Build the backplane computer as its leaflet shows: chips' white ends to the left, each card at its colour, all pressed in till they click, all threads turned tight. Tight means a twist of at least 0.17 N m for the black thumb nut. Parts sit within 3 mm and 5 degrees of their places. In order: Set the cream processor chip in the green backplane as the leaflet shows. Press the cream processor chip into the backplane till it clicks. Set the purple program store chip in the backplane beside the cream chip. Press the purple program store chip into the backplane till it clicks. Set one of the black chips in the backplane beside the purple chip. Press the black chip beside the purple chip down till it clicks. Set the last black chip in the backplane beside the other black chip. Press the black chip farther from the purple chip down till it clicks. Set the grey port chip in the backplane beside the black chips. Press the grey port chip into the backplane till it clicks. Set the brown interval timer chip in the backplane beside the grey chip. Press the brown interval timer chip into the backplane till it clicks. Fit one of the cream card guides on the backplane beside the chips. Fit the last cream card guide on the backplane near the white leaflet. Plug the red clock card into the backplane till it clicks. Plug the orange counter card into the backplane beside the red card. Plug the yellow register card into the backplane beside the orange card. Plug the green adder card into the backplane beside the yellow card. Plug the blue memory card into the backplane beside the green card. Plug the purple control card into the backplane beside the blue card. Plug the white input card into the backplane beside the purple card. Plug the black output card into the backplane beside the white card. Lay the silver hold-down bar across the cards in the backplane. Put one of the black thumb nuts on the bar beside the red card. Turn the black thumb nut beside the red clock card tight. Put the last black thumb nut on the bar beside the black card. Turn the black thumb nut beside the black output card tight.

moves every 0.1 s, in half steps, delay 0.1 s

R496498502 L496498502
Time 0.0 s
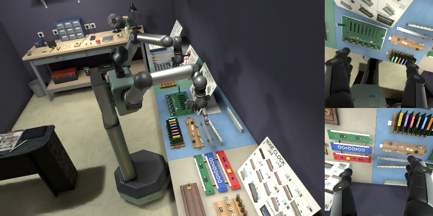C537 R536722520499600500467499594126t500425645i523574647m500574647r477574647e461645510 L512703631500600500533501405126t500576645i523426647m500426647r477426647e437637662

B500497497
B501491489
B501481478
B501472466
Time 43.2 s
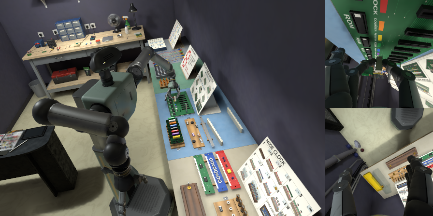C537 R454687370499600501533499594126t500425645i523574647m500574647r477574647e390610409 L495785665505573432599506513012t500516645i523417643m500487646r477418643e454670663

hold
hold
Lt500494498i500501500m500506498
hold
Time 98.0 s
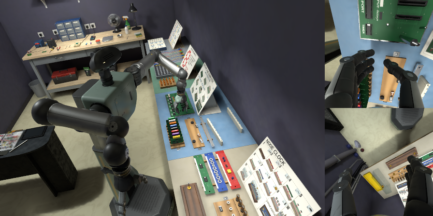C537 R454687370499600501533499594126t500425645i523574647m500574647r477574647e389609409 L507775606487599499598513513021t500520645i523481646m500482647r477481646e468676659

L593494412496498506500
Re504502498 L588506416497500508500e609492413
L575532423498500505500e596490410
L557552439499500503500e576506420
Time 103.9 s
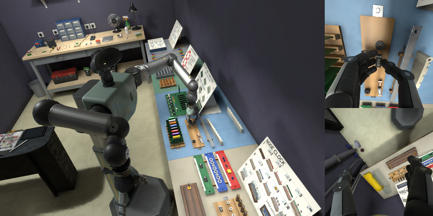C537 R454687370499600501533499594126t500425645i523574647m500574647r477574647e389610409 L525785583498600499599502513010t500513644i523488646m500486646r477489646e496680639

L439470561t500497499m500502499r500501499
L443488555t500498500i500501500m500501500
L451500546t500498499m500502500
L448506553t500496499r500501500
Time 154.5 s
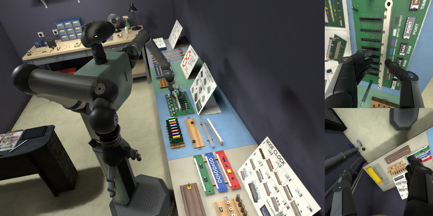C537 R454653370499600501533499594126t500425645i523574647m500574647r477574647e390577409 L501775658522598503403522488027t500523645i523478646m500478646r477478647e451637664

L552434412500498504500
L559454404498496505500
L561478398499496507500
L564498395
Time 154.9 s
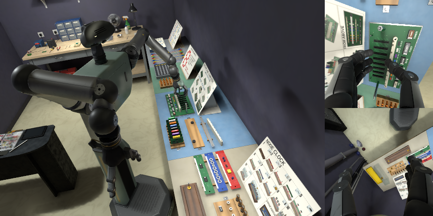C537 R454654370499600501533499594126t500425645i523574647m500574647r477574647e390577409 L511762643520598502403520487028t500523645i523478646m500478646r477478647e452636664

L563514397500498504500
L561522398498496505500
L562524396498496505500
L560524397498496505500
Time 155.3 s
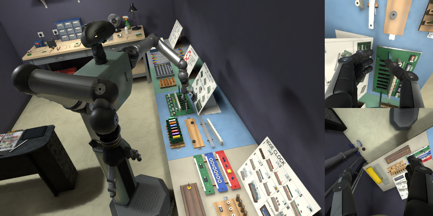C537 R454654370499600501533499594126t500425645i523574647m500574647r477574647e390577409 L527763617515599502402515484028t500523645i523478646m500478646r477478647e472647657

L560524397498498505500e596546424
L559526399500498504500
L562524400500496504500
L559524399498496505500
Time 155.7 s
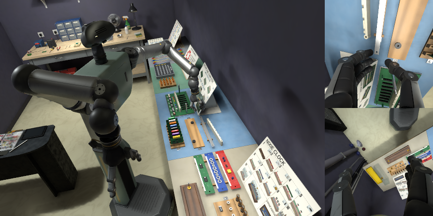C537 R454654370499600501533499594126t500425645i523574647m500574647r477574647e389577409 L541769595511599502402511481028t500523645i523478646m500478646r477478647e492657641

L559524399498498505500
L559524399500498504500
L555522404500498504500e553526382
L550522413499496503500
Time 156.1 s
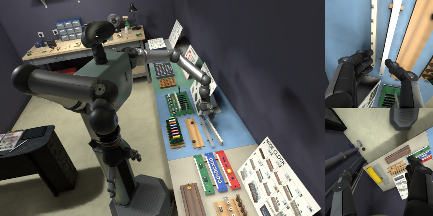C537 R454654370499600501533499594126t500425645i523574647m500574647r477574647e389577409 L554775573506600502402506479028t500523645i523478646m500478646r477478647e506666619

L535524440499498503500
L514530471
L505520493
hold
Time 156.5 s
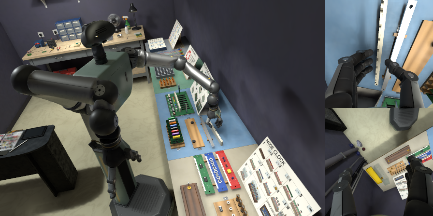C537 R454654369499600501533499594126t500425645i523574647m500574647r477574647e389576409 L563781559503600502403503478028t500523645i523478646m500478646r477478647e512671601

L499498503
hold
hold
hold
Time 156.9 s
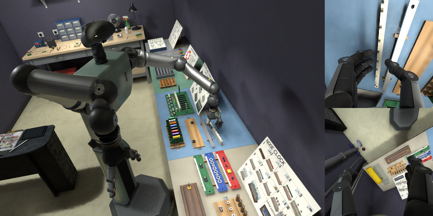C537 R454654370500600501533499594126t500425645i523574647m500574647r477574647e389576409 L563782559504600501403504478028t500523645i523478646m500478646r477478647e512671600

L498514501t500497500i500503500m500503500r500503500
L498530501t500496499i500501500m500501500r500502499
L498538501t500490497i500504499m500504499r500505499
L498532501t500497500i500502500m500502500r500503500
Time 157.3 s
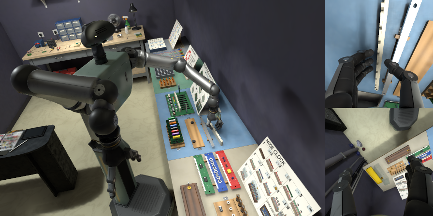C537 R454654370499600501533499594126t500425645i523574647m500574647r477574647e389576409 L563785559504600501403504478024t500522645i523480646m500480646r477480647e512673598

L498520501t500496500i500505500m500505500r500504500
Lt500498501r500504500
L498500501t500496500i500504500m500504500r500505500
L497500504t500496500i500504500m500504500r500504500
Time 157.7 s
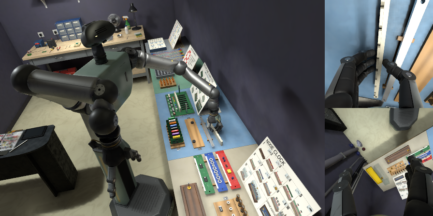C537 R454654370499600501533499594126t500425645i523574647m500574647r477574647e389576409 L563790559504600501403504478016t500517645i523483646m500483646r477484646e511676595

Li500504500m500504500r500504500
Lt500500501i500502500m500502500r500501500
Lt500493497i500503499m500503499r500504499
Lt500486493i500506497m500506497r500507497
L498496501t500481491i500508497m500508497r500509496
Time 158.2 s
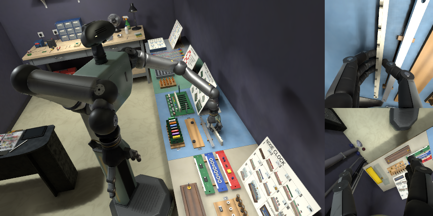C537 R454654370499600501533499594126t500425645i523574647m500574647r477574647e389576409 L563790559504600501403504478011t500515645i523486647m500486647r477487647e511676595

L498478501t500483492i500508497m500508497r500509496
L497452504499502498500t500483492i500509497m500509497r500510496
L494426505499506498500e508458538
L487404513500512500500e507446550
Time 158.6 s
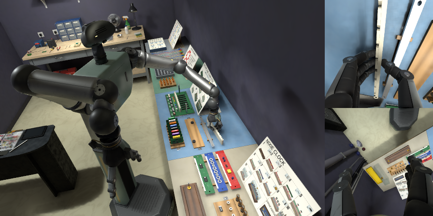C537 R454654370499600501533499594126t500425645i523574647m500574647r477574647e389576409 L563786559504600501402504478008t500512644i523487646m500487646r477487646e512674599

L474392524500524500500e499440565
L462396537500536500500e488442575
L453416545500544500500e482450571
L449438550501550502500
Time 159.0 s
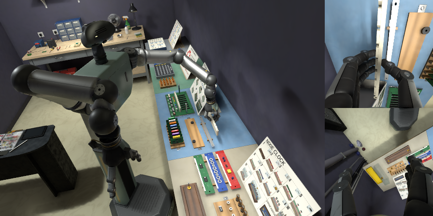C537 R454654370499600501533499594126t500425645i523574647m500574647r477574647e389576409 L558765563505600500400505495008t500513644i523487646m500487646r477487646e511661614

L449460550501552502500
L450474547501550502500
L448482548500552500500
L450488547500550500500
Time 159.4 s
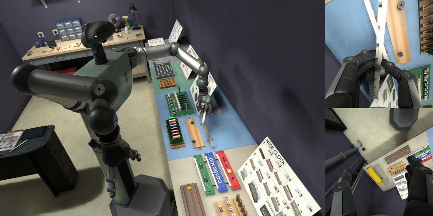C537 R454654370499600501533499594126t500425645i523574647m500574647r477574647e389576409 L549756573505600499404505528008t500513644i523487646m500487646r477487646e504654629

L454492547500548500500
L455494545501546502500
L457496548501548502500
L458498550500550500500
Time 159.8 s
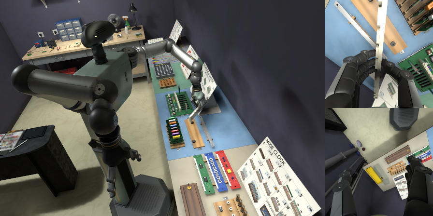C537 R454654370499600501533499594126t500425645i523574647m500574647r477574647e389576409 L537753584504600497423504564008t500513644i523487646m500487646r477487646e495651640

L460498553500550500500
L462496554500550500500
L465496555500552500500
L469496555500552500500
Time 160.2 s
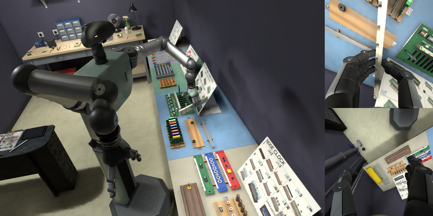C537 R454654370499600501533499594126t500425645i523574647m500574647r477574647e389576409 L529753595502600496452505588008t500513644i523487646m500487646r477487646e485649649

L473496558502552499500
L476496559502550499500
L478496560501550502500
L483496560501552502500
